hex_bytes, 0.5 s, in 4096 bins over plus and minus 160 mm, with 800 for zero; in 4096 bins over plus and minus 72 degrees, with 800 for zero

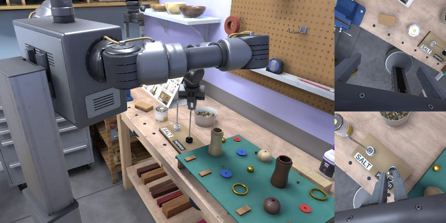R 115 501 1036, 8 91 41, 98 0 -18, 12. L -171 258 1374, 0 100 0, 72 0 -69, 110. Base. Camera 725, 0 45 89, 100 -1 0

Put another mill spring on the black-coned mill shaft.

8507D383081380F7D9EC9800800800800800800000800800800
